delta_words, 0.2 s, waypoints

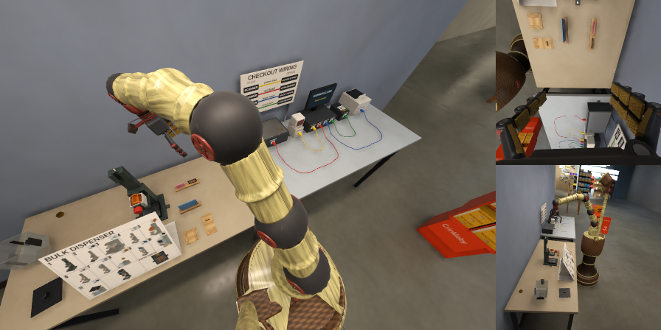R -287 528 482, 23 97 12, -50 1 87, 128. Base. Camera 1717, 0 82 58, 100 0 0

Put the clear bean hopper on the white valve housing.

R right 0 B497519499
